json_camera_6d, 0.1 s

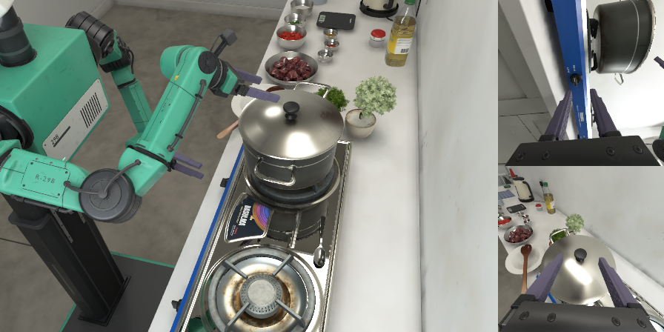R 37 -179 968, 74 9 67, 48 63 -61, 70. L -153 13 1259, 87 34 -35, -3 -68 -73, 35. Camera 988, -3 -68 -73
{"right": {"position": [0.037, -0.179, 0.968], "rotation": [0.478, -0.770, -0.423, 0.477, 0.631, -0.611], "gripper": 0.070}, "left": {"position": [-0.153, 0.013, 1.259], "rotation": [0.484, -0.652, 0.583, -0.030, -0.679, -0.734], "gripper": 0.035}}

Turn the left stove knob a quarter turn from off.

{"right": {"position": [0.038, -0.178, 0.968], "rotation": [0.480, -0.769, -0.423, 0.476, 0.633, -0.610], "gripper": 0.070}, "left": {"position": [-0.157, 0.010, 1.260], "rotation": [0.484, -0.653, 0.583, -0.036, -0.681, -0.732], "gripper": 0.035}}
